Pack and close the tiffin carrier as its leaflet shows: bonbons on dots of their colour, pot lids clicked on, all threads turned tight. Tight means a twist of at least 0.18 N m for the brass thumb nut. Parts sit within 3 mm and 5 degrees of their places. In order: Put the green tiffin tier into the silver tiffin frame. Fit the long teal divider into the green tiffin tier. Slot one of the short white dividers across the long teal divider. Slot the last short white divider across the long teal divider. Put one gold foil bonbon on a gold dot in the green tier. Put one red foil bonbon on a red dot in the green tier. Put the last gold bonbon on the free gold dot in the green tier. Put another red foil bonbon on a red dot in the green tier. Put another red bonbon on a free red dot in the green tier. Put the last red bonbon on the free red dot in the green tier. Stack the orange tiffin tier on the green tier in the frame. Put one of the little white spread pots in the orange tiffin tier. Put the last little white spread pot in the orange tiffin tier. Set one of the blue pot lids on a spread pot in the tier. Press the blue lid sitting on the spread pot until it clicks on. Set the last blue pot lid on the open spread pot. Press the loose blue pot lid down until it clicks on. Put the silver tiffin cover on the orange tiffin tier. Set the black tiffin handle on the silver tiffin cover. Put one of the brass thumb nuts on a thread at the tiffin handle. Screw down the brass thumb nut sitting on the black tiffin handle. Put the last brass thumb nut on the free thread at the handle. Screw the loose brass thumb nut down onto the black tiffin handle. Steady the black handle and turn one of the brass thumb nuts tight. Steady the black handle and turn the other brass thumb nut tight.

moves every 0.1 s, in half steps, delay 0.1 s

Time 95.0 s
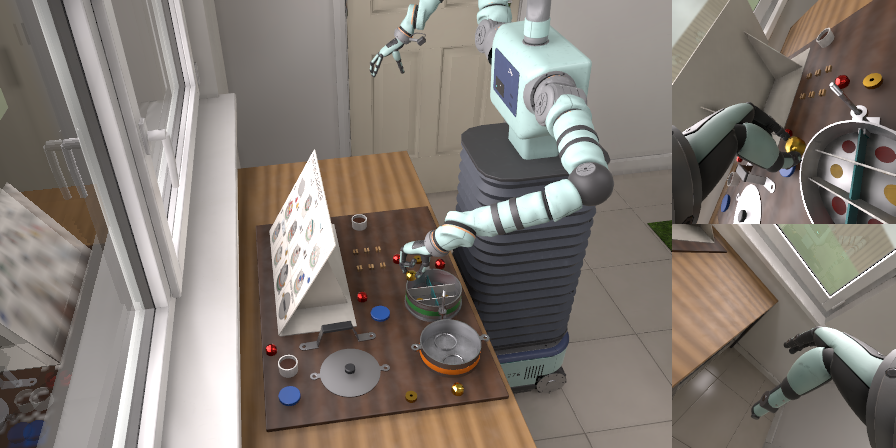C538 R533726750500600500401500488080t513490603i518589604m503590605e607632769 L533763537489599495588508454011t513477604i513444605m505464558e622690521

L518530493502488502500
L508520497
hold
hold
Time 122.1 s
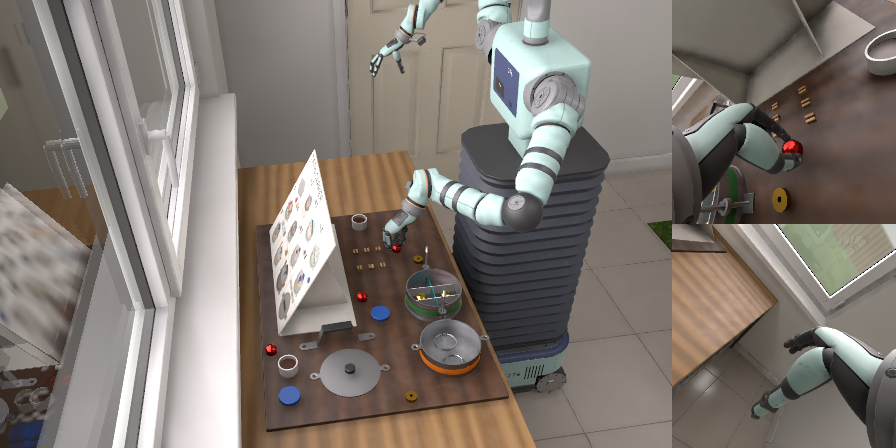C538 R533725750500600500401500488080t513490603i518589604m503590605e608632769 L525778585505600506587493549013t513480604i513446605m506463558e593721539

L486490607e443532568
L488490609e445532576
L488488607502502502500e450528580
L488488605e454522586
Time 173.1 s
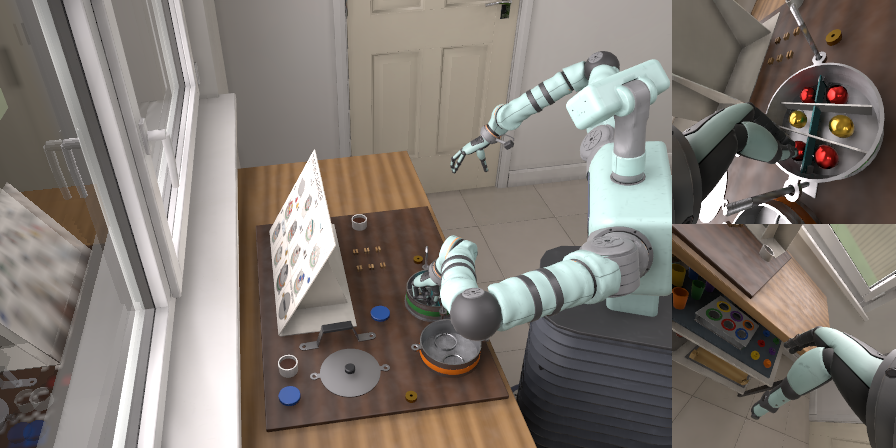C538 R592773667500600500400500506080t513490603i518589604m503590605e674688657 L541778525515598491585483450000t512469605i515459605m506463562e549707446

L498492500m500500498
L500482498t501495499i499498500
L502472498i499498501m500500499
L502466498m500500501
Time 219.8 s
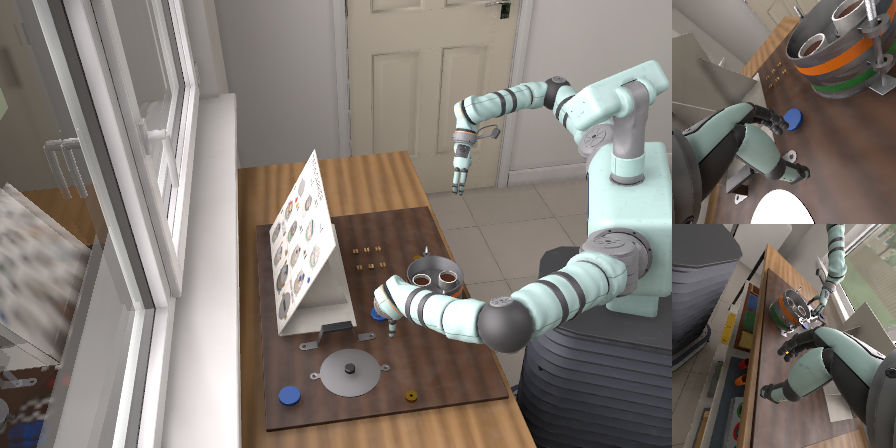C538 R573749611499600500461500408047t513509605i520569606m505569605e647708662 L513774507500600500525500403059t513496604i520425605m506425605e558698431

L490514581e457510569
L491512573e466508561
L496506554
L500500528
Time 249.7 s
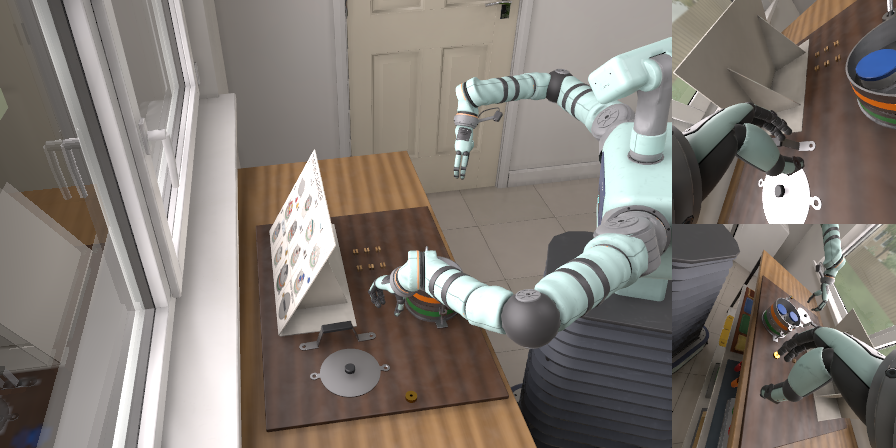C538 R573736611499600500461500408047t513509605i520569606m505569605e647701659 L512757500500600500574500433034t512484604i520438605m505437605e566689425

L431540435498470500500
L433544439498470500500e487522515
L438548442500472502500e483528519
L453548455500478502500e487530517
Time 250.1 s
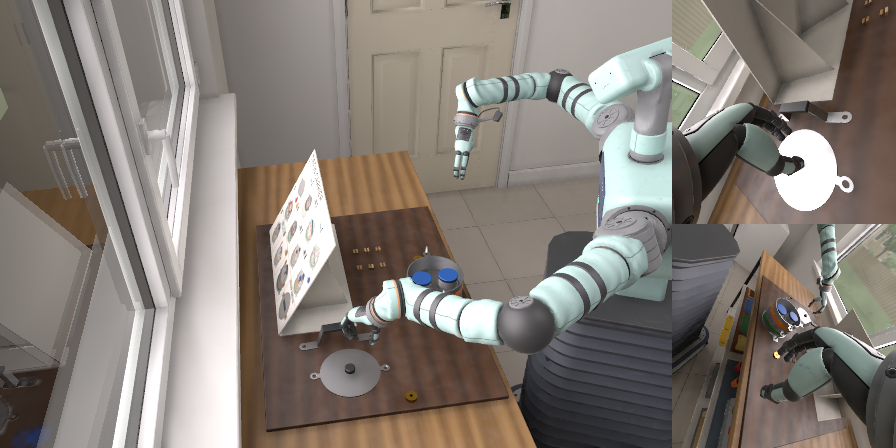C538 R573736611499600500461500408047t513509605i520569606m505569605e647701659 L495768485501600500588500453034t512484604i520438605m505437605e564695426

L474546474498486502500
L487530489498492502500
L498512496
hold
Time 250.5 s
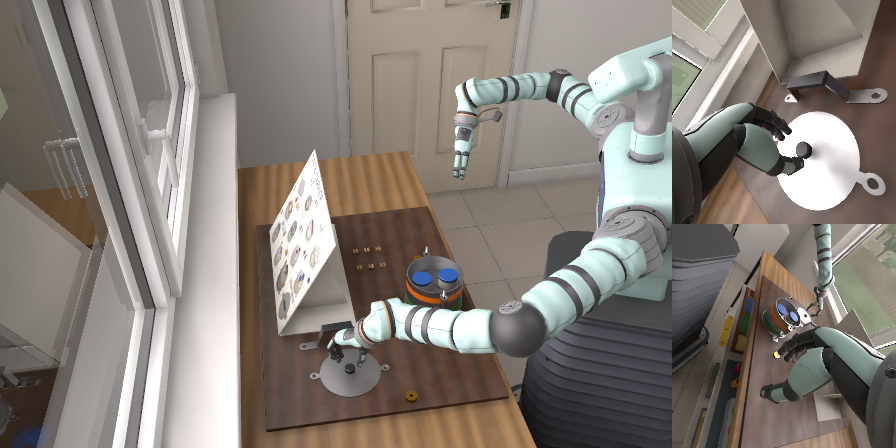C538 R573736611499600500461500408047t513509605i520569606m505569605e647701659 L491776481500600500591500459034t512484604i520438605m505437605e563699428

hold
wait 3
L502498502
hold
hold
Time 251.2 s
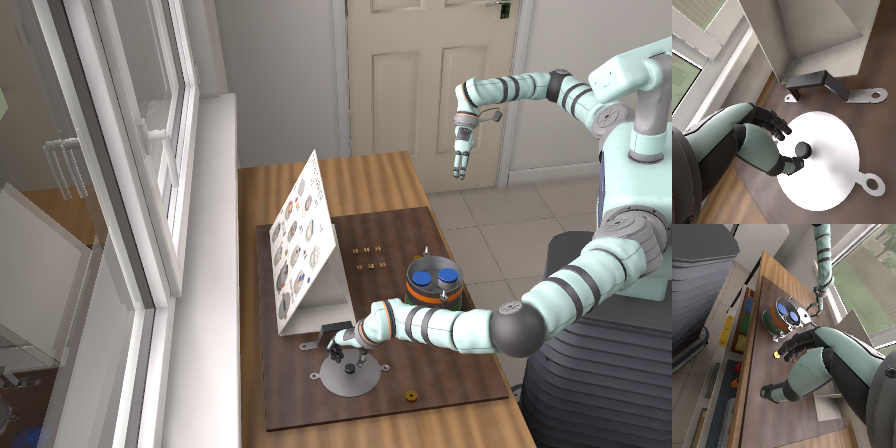C538 R573736611499600500461500408047t513509605i520569606m505569605e647701659 L491776481500600500591500459034t512484604i520438605m505437605e563699428

hold
L502508502
L502522502502500500500
L504526500
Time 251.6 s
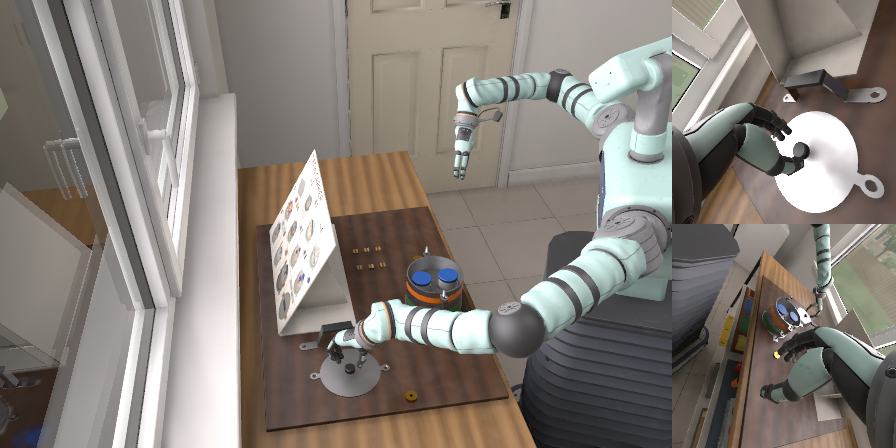C538 R573736611499600500461500408047t513509605i520569606m505569605e647701659 L491778482500600500591500459034t512484604i520438605m505437605e563700429

L504522500
L502512500
hold
hold
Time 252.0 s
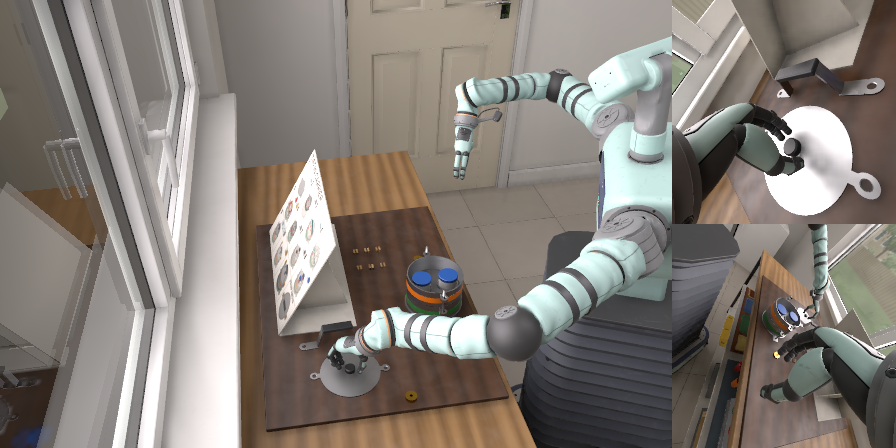C538 R573736611499600500461500408047t513509605i520569606m505569605e647701659 L491782482500600500591500459034t512484604i520438605m505437605e562703430

Lt501497500i500502500m500502500
Lt501495500i500504500m500504500
Li500504500m500504500
Lt500495500i500504500m500505500
Lt500496500i500504500m500504500
Lt500496500i500504500m500504500
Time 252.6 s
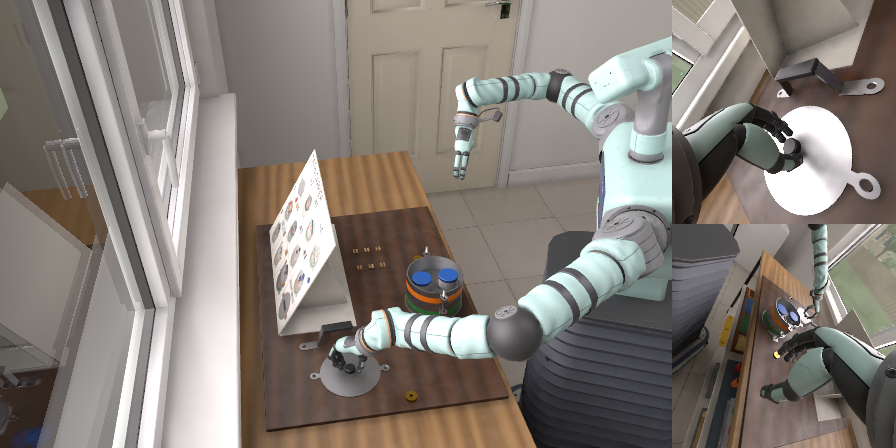C538 R573736611499600500461500408047t513509605i520569606m505569605e647701659 L491782482500600500591500459024t513479604i520442605m505442605e562703430

Lt500496500i500504500m500504500
Lt500501500i500504500m500505500
Lt500499500i500501500m500501500
Lt500495498i500501499m500501499
L504494500t501491498i499501499m500501499
L504480500
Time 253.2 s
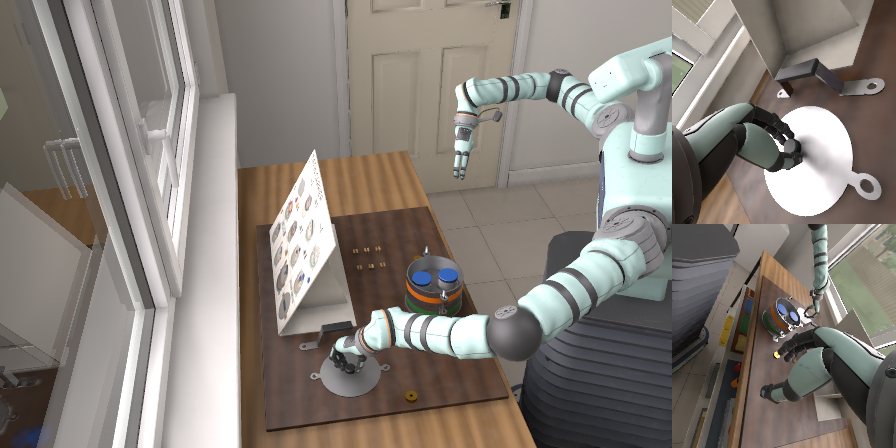C538 R573736611499600500461500408047t513509605i520569606m505569605e647701659 L491782482500600500591500459020t513478605i520446605m505445605e562703430

L508460497500504500500t500493499i499503500m500504499
L528450494500516500500t500494499
L552446492500526500500i500505499
L566446491500534500500i500504499
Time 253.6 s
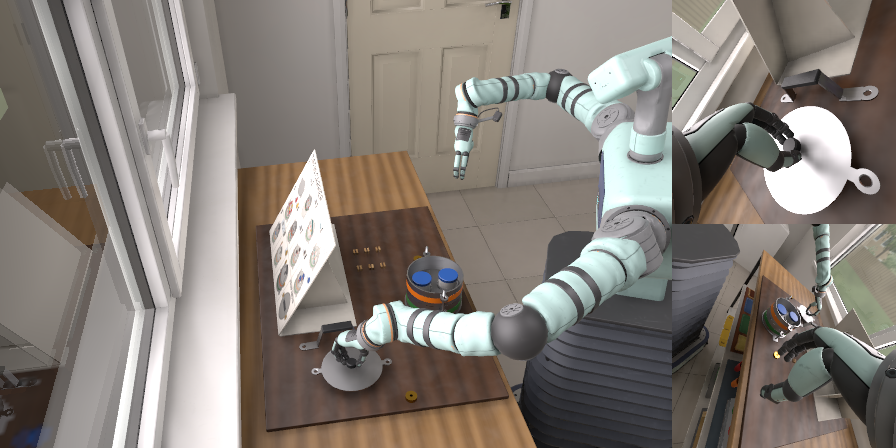C538 R573737611499600500461500408047t513509605i520569606m505569605e647701659 L494776481500600500589500455018t513476604i520445606m505445605e564698426

L570446495500536500500
L570446503500536500500
L571448511500538500500
L571450517500538498500
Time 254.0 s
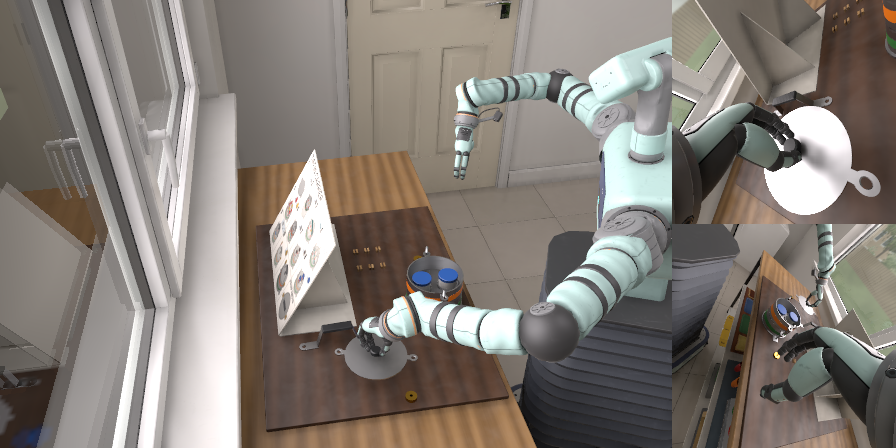C538 R573736611499600500461500408047t513509605i520569606m505569605e647701659 L508765480499600500575500434018t513476605i520446605m505445605e572689417

L572450523500538498500
L570452531500538498500
L567454537502538498500
L565458543502538498500
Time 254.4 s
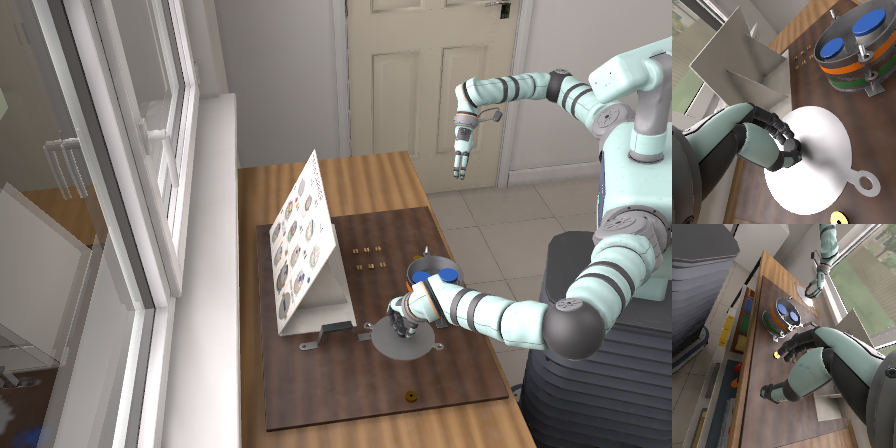C538 R573736611499600500461500408047t513509605i520569606m505569605e647701659 L523755484499600500553500415018t513476605i520446605m505445605e579683413

L562460550500538500500
L558466558500538500500
L555470564500538498500e473496520
L549474569500538498500
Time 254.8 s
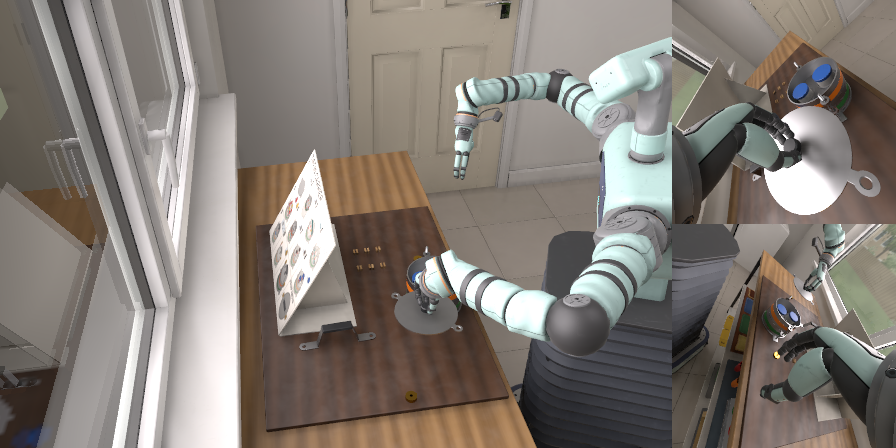C538 R573736611499600500461500408047t513509605i520569606m505569605e647701659 L536747495499600500527500404018t513476605i520446605m505445605e579681413

L543480573500538500500
L534488576502536500500
L526494580502536500500
L518500583500536500500
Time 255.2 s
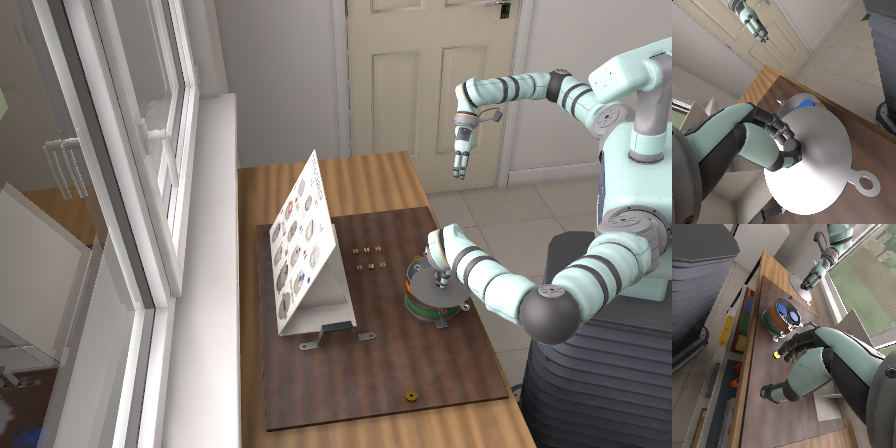C538 R573736611499600500461500408047t513509605i520569606m505569605e647701659 L545743510500600500499500400018t513476605i520446605m505445605e569683421

L508508582500536500500
L500516580502536500500
L493520573502534500500
L494526549500524500500
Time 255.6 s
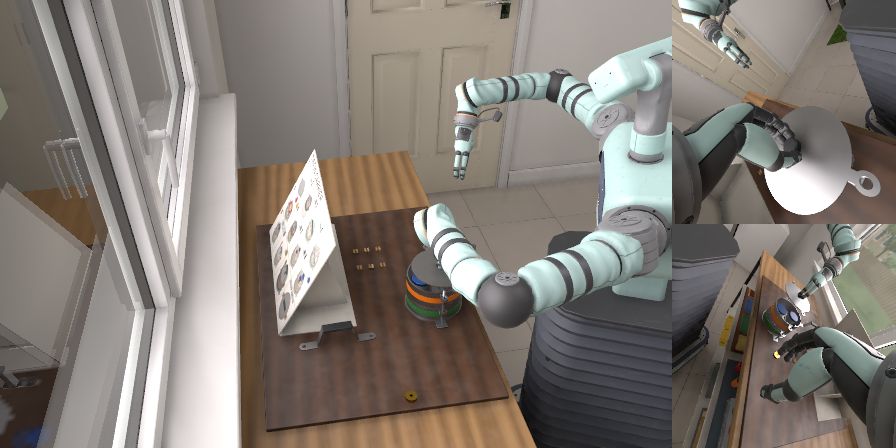C538 R573737611499600500461500408047t513509605i520569606m505569605e647701659 L547746531500600500469500405018t513476605i520446605m505445605e555692442

L496530524500512502500
L500518506
hold
L502496496
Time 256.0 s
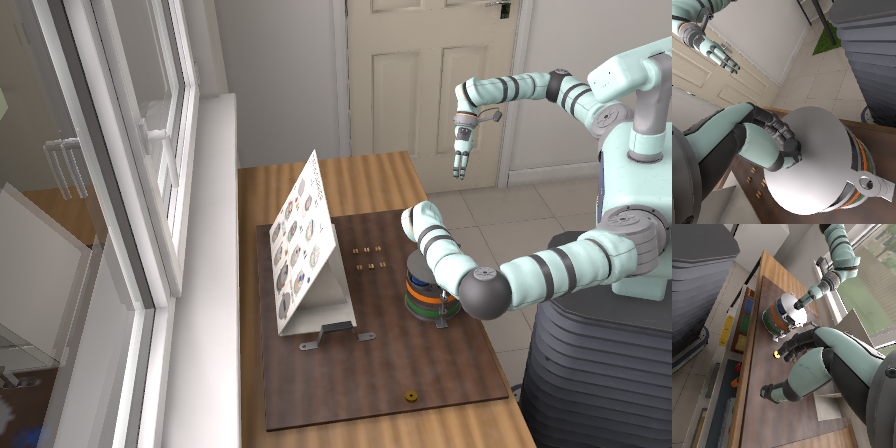C538 R573737611499600500461500408047t513509605i520569606m505569605e648701659 L546752536500600500460500408018t513476605i520446605m505445605e553696446

hold
hold
hold
hold
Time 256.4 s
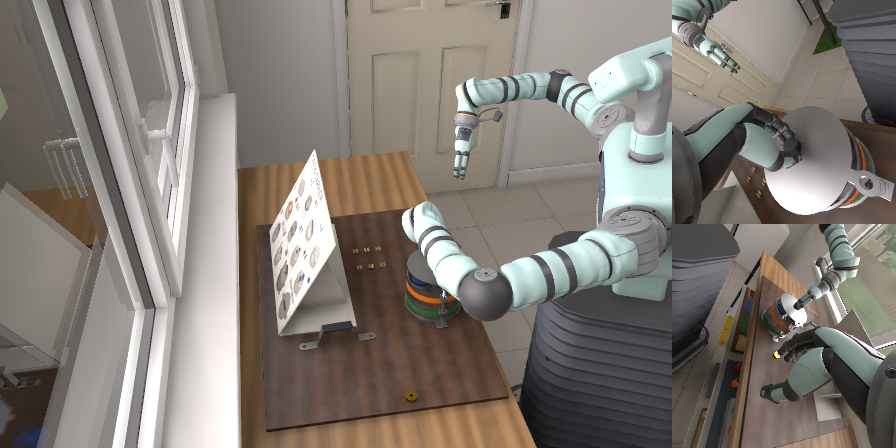C538 R573736611499600500461500408047t513509605i520569606m505569605e647701659 L546752536500600500461500408018t513476605i520446605m505445605e553696446

hold
hold
L502496496502502498500
L500498496504504498500
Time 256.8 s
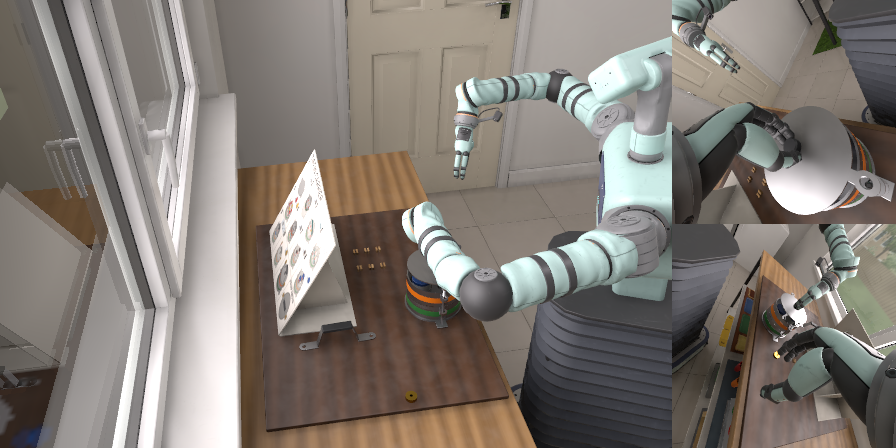C538 R573736611499600500461500408047t513509605i520569606m505569605e647701659 L546751536500600500461500408018t513476605i520446605m505445605e553696446

L500506496502504498500
L502514498
L504516498
L502516498e498506504
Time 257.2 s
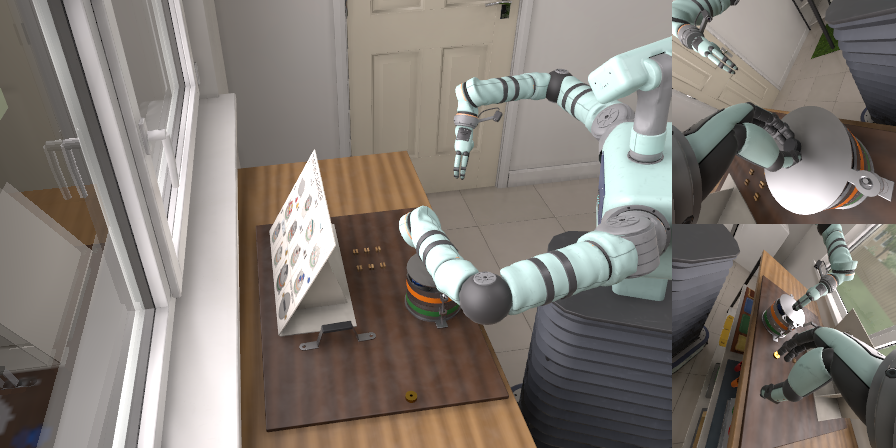C538 R573737611499600500461500408047t513509605i520569606m505569605e647701659 L546754536502600501458501409018t513476605i520446605m505445605e553698446

L502516498e498506504
L502514500e500510502
L502508500e500508504
Le500502502
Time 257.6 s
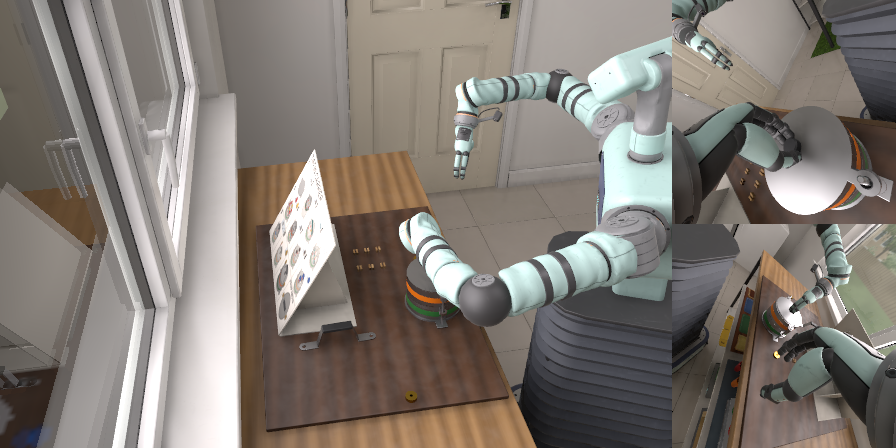C538 R573736611499600500461500408047t513509605i520569606m505569605e647701659 L546758536501600501459502409018t513476605i520446605m505445605e553699446

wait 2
L502498498t500495499i500502499m500503499
Lt500498500i500501500m500501500
Lt500501500i500499500m500499500
Lt500501500i500499500m500498500
Lt500502500i500498500m500498500
Lt500503500i500497500m500497500
Lt500505500i500495500m500496500
Lt500503500
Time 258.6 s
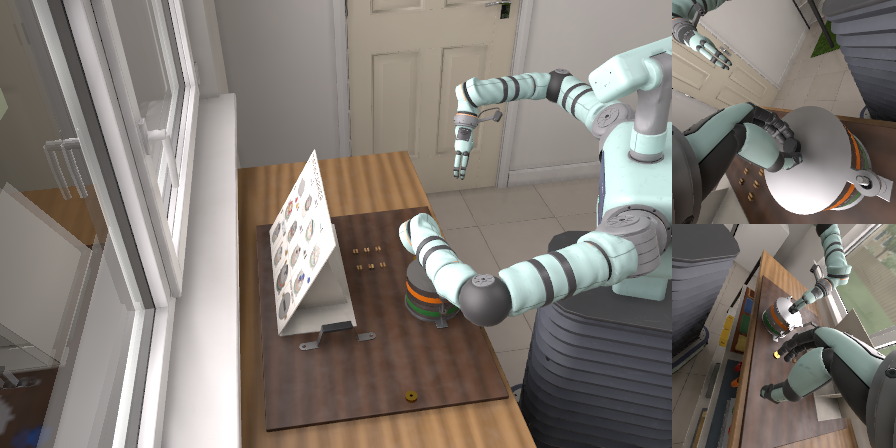C538 R573736611499600500461500408047t513509605i520569606m505569605e647701659 L546758536501600501459501409023t513479605i520443605m506443606e553700447

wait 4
L502496498
hold
hold
hold
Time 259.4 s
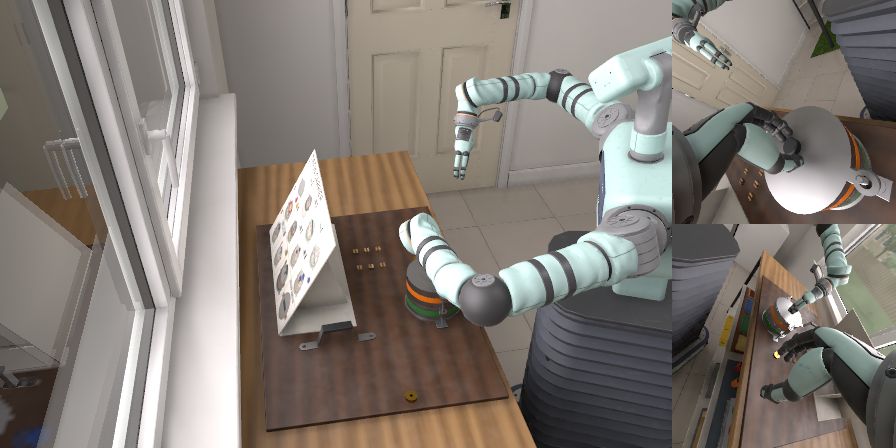C538 R573736611499600500461500408047t513509605i520569606m505569605e647701659 L546758535501600501459501409030t513482605i520439605m506439606e553700447

L502496500
L502486500
L500474496t500502500i500499500m500498500
L485462489500494500500t500503500i500497500m500497500
L466454480500488500500t500503500
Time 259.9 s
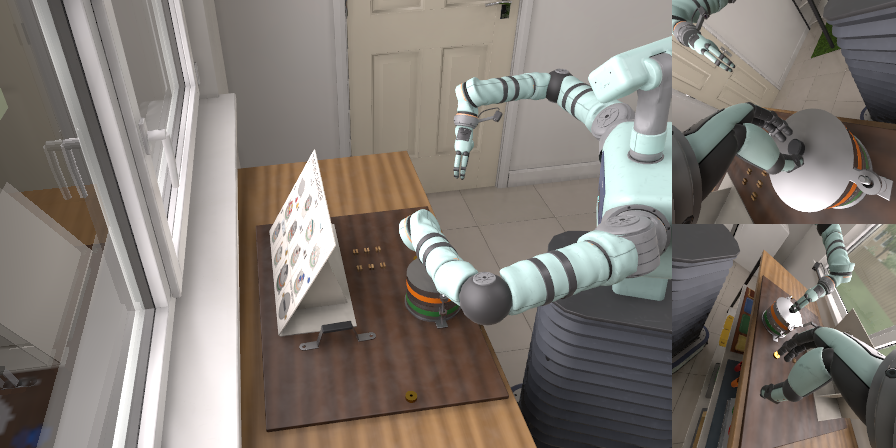C538 R573737611499600500461500408047t513509605i520569606m505569605e647701659 L545755535501600501459501409031t513482605i520439605m506439606e553698446

L443458468500484500500
L425466459500480502500
L416478454500476502500
L412490452500476500500
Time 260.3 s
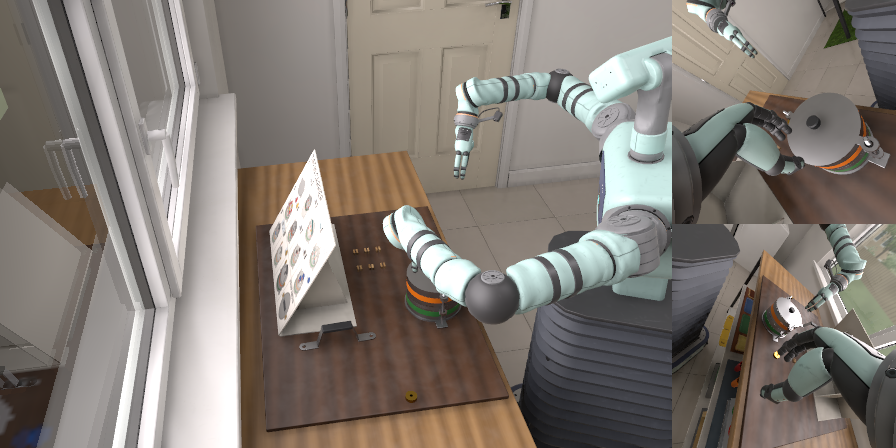C538 R573736611499600500461500408047t513509605i520569606m505569605e647701659 L531747528501600501472501404035t513484605i520436605m506437606e554694442

L412502452500478500500
L414510454498478502500
L414518454498476502500e493510515
L417526456498476502500e492514521
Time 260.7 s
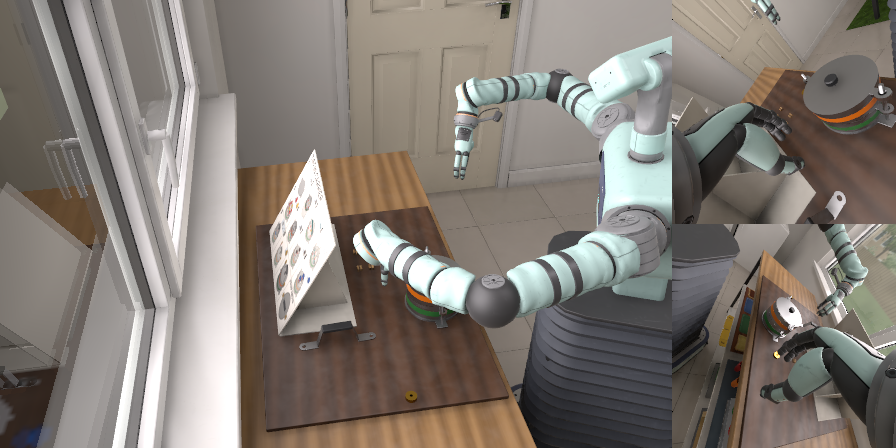C538 R573736611499600500461500408047t513509605i520569606m505569605e647701659 L511748518501600501489501401036t513485605i520436605m506437606e555695442

L419532456498476502500e488524527
L421538458498476502500e488530533
L425546461498478502500e487534543
L435552465498480502500
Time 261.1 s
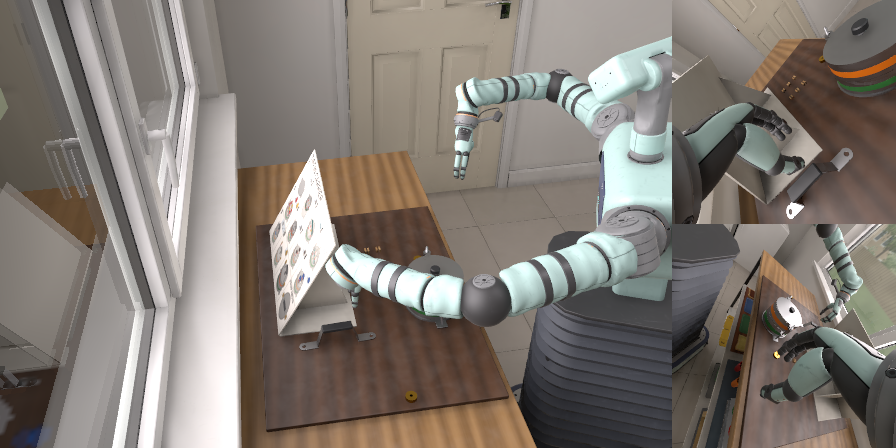C538 R573736611499600500461500408047t513509605i520569606m505569605e648701659 L491758508501600500508500400036t513485605i520436605m506437606e552701449

L458550477500484502500
L479540488
L494522494498496502500
hold
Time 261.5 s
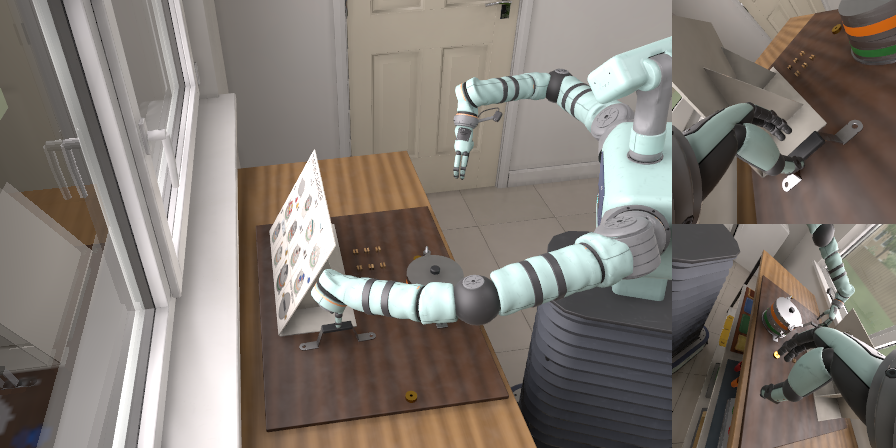C538 R573736611499600500461500408047t513509605i520569606m505569605e648701659 L484766505501600501516500401036t513485605i520436605m506437606e551707455

L504498500
hold
hold
hold
L502510502500500502500
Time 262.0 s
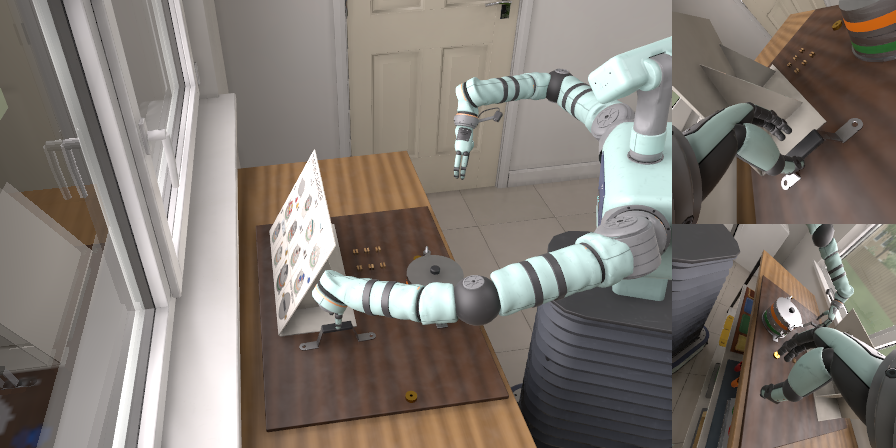C538 R573736611499600500461500408047t513509605i520569606m505569605e648701659 L484767505500600500516500401036t513485605i520436605m506437606e551707455

L502524502
L504528502
L504524500
L502514500
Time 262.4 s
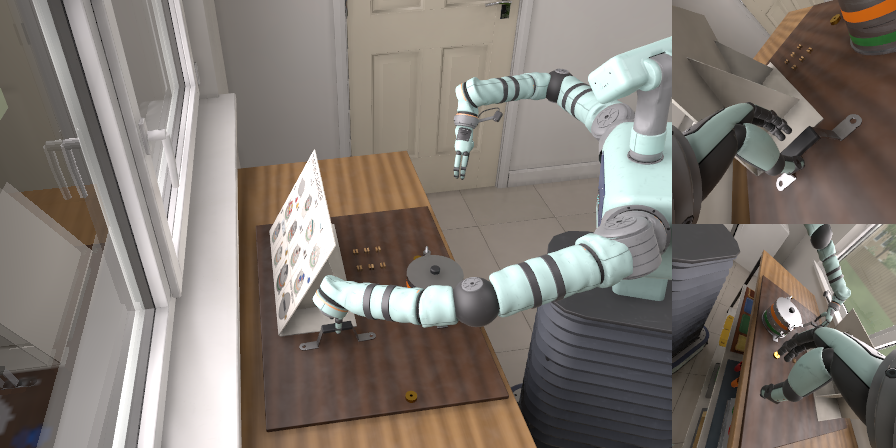C538 R573736611499600500461500408047t513509605i520569606m505569605e648701659 L484771505500600500516500401036t513485605i520436605m506437606e552710456

hold
hold
Lt500496500i500503500m500504500
Lt500494500i500505500m500506500
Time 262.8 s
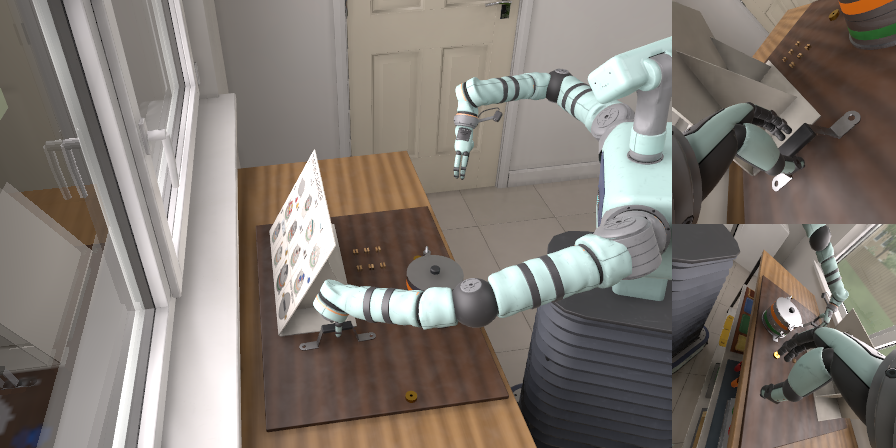C538 R573736611499600500461500408047t513509605i520569606m505569605e648701659 L484773505500600500516500401035t513484605i520437605m506437606e552711457

Lt500494500i500505500
Lt500494500i500505500m500506500
Lt500495500i500506500m500506500
Lt500495500i500506500m500506500
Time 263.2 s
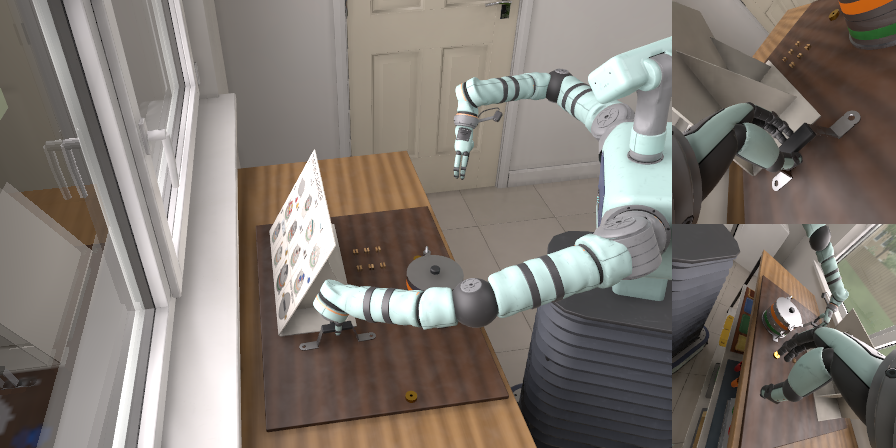C538 R573736611499600500461500408047t513509605i520569606m505569605e648701659 L484774505500600500516500401022t513478605i520442605m506444606e552711457

Lt500500499i500506500m500501500
Lt500498499i499501500m500502499
Lt500492498i499502499m500504498
Lt501486496i499504498m499506497
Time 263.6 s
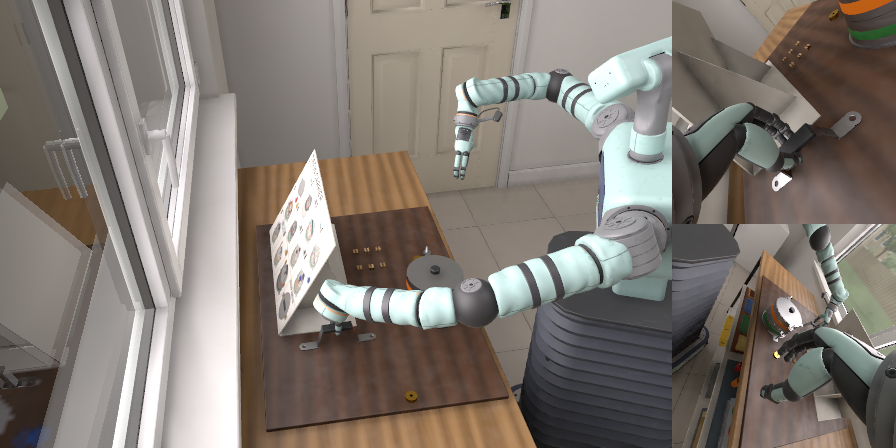C538 R573736611499600500461500408047t513509605i520569606m505569605e648701659 L484773505500600500516500401020t513478605i520446606m506446606e552711457

L504492500t502483496i499506498m499507497
L504478500
L506460500500498500500t501485496i499507498m500507497
L516446505500486500500t501486496
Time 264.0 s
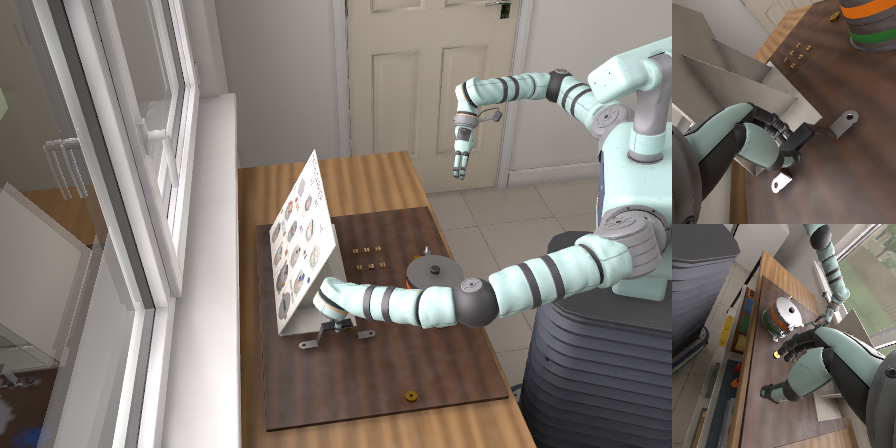C538 R573736611499600500461500408047t513509605i520569606m505569605e648701659 L484771505500600500517500401017t513476605i520446605m505446605e552710456

L527440512500472500500
L537442515502466500500
L542444519502466500500
L544448521500464500500
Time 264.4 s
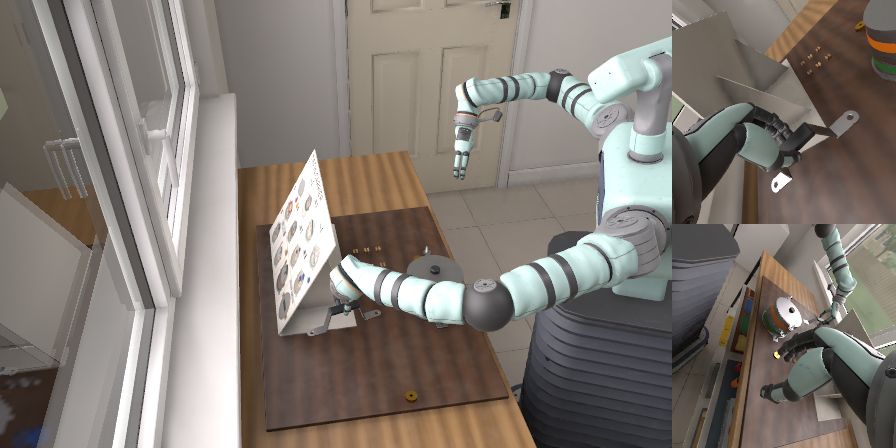C538 R573736611499600500461500408047t513509605i520569606m505569605e648701659 L490759508499600500537500407017t513476605i520446605m506446605e554701445

L546450523500464500500
L550452524502464498500
L550454524502464498500e509452491
L550456524502464498500e508462495
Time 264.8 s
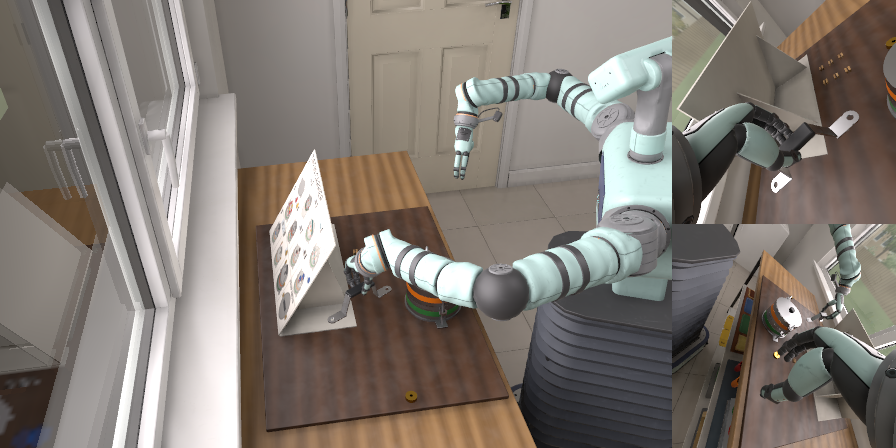C538 R573736611499600500461500408047t513509605i520569606m505569605e647701659 L501748514499600500563500422017t513476605i520446605m506446605e557684438

L552460524500464498500
L554464524500464498500
L554464526500464500500
L556468528500462500500
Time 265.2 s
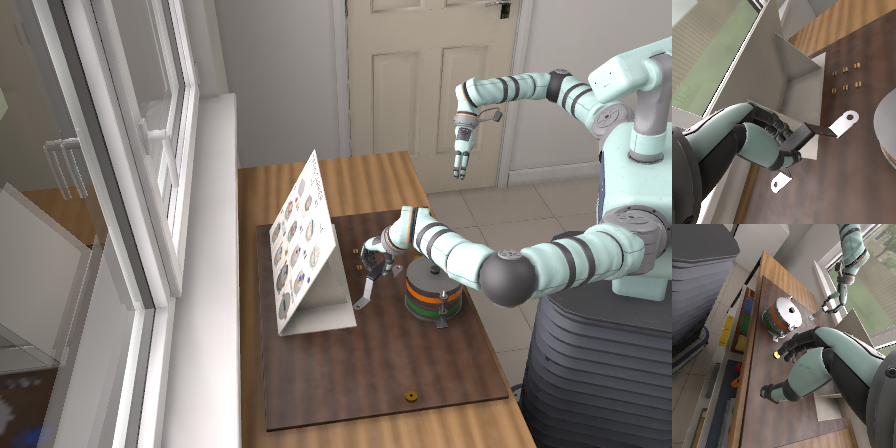C538 R573736611499600500461500408047t513509605i520569606m505569605e647701659 L511741518499600500579500439017t513476605i520446605m506446605e558679438

L558470530502462498500
L558474530502464498500
L558480528500464500500
L560484530500464500500
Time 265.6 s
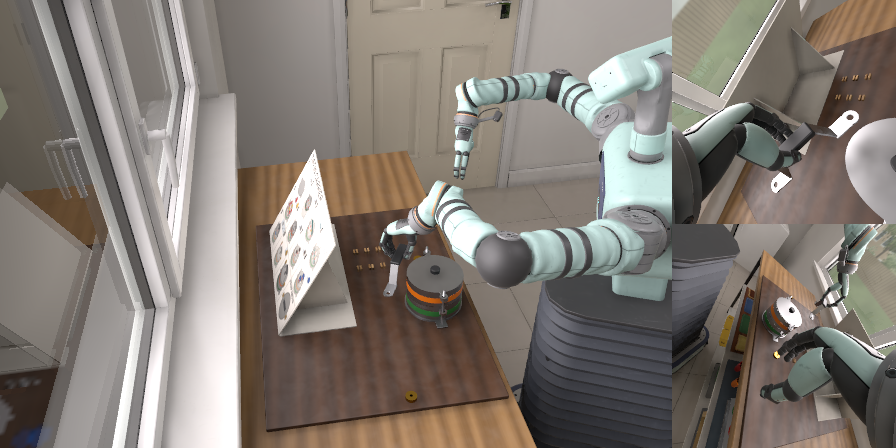C538 R573736611499600500461500408047t513509605i520569606m505569605e647701659 L524736525499600500593501463017t513476605i520446605m506446605e557673443

L560488530500464498500
L560496530500462498500
L560504530500462500500
L556514526500466500500t500486496
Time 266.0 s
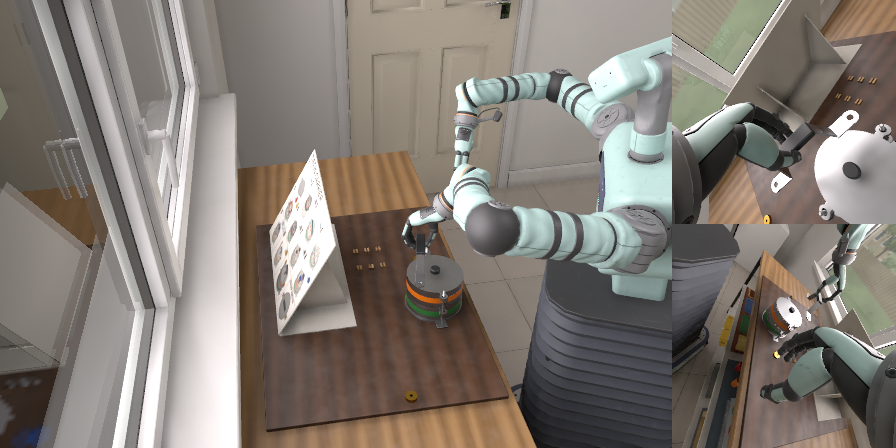C538 R573736611499600500461500408047t513509605i520569606m505569605e647701659 L537735531500600500600500490017t513476605i520446605m506446605e555667456

L548524523500470498500
L533532514502478500500
L519532507502486500500
L508520499
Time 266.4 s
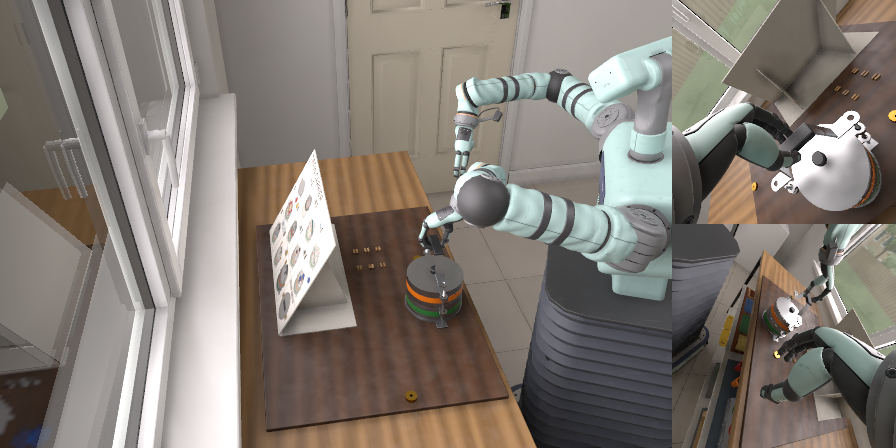C538 R573737611499600500461500408047t513509605i520569606m505569605e647701659 L546742536500600500599500511017t512476605i520446605m506446605e553665473

hold
L502498498
hold
L502498498
L502500496
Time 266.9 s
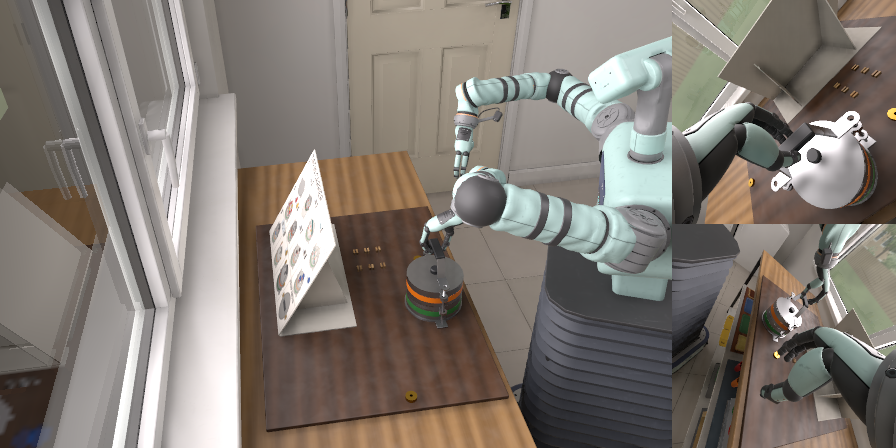C538 R573736611499600500461500408047t513509605i520569606m505569605e647701659 L546743536500600500599500511017t512476605i520446605m506446605e553665474

L502502496502500502500
L502506496
L502512496
L502514498
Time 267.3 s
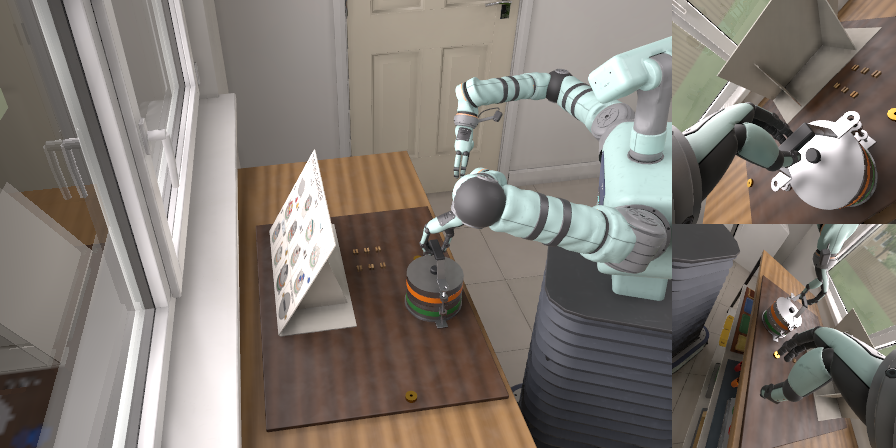C538 R573737611499600500461500408047t513509605i520569606m505569605e647701659 L546744536499600501599501511017t512476605i520446605m506446605e553666474

L502514498
L500514498
L502514498
hold
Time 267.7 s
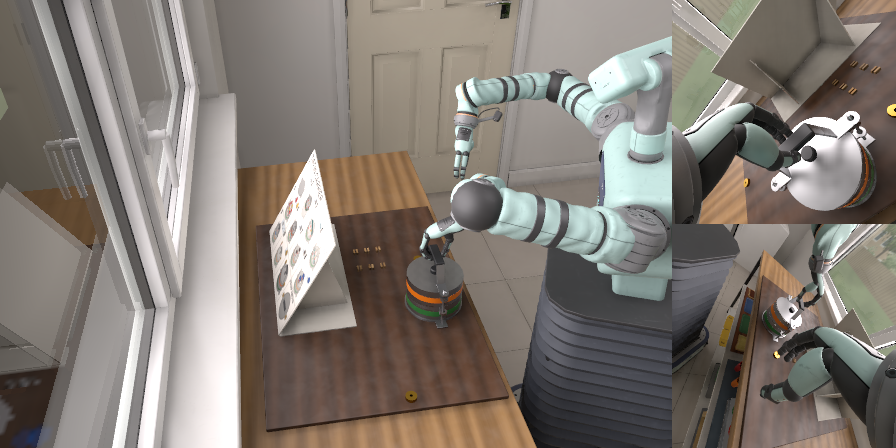C538 R573737611499600500461500408047t513509605i520569606m505569605e647701659 L546748536499600501599501511017t512476605i520446605m506446605e552669475

L502500498
hold
hold
L500498496
Lt500489497i499505499m500505499
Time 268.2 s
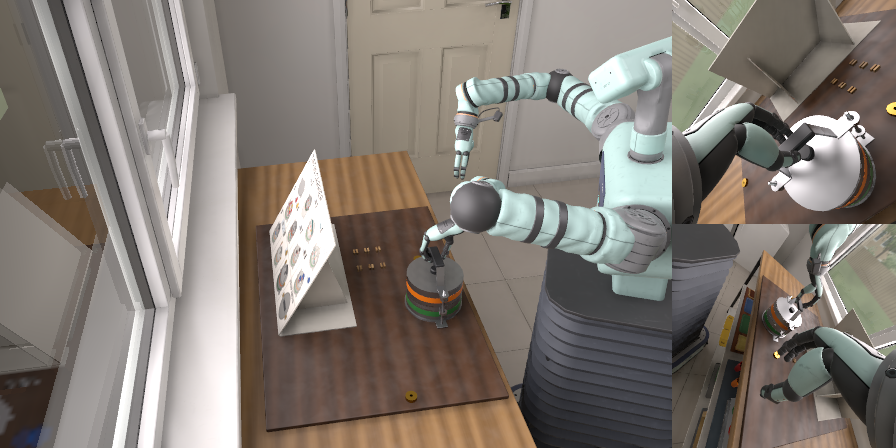C538 R573736611499600500461500408047t513509605i520569606m505569605e647701659 L546749536499600501599501511017t512476605i520446605m506446605e552669475

Lt500496499i500502499m500502499
Lt500501500i500499500m500499500
Lt500501500i500499500m500499500
Lt500502500i500498500m500498500
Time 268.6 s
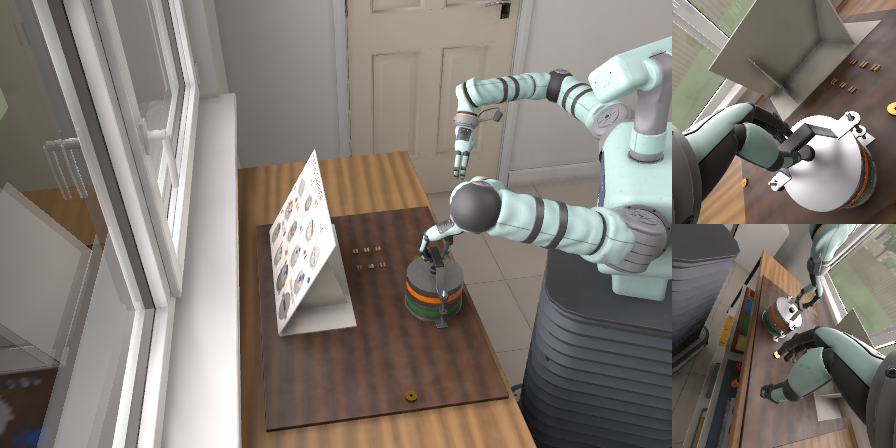C538 R573737611499600500461500408047t513509605i520569606m505569605e647701659 L545749536499600501599501511020t512477605i520445605m506445605e552670475

Lt500502500i500497500m500498500
Lt500506500i500494500m500494500
hold
Lt500504500
hold
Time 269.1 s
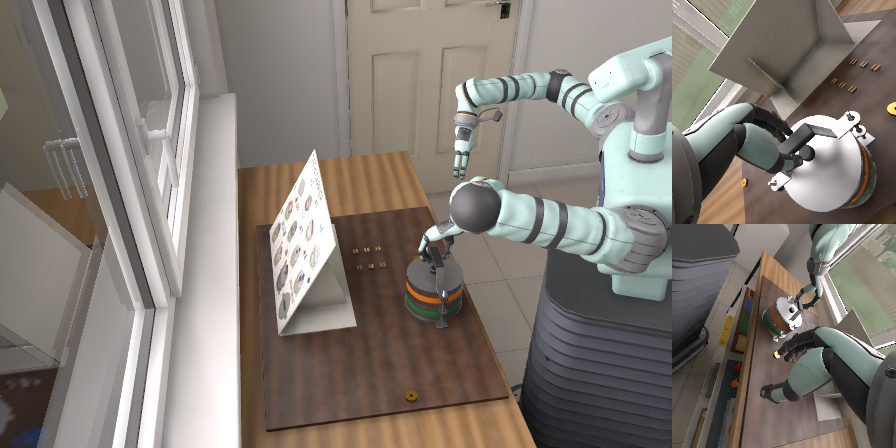C538 R573737611499600500461500408047t513509605i520569606m505569605e647701659 L545749536499600501599501511030t512482605i520440605m506440606e551670475

hold
hold
Lt501500500
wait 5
L502494496
L502484496
L502474496t500502500i500498500m500498500
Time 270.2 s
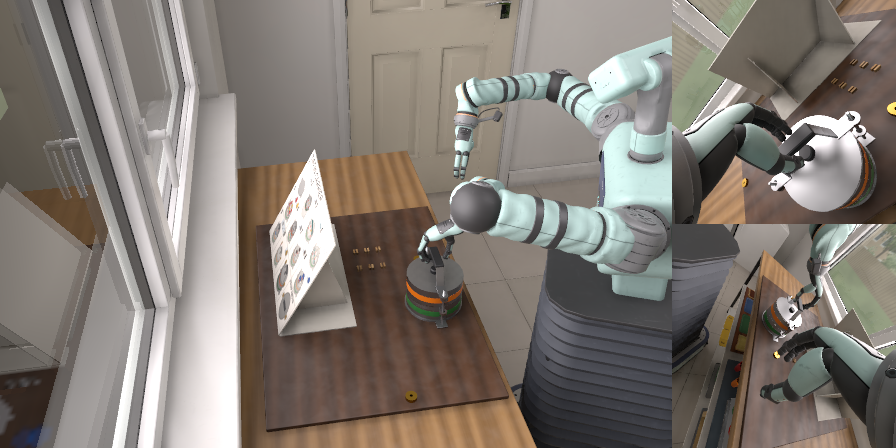C538 R573737611499600500461500408047t513509605i520569606m505569605e647701659 L545749536499600501599501511032t513483605i520439605m506438606e552669475

L497464484500498500500
L491458465500494500500
L483466435500488500500
L477482409500486500500
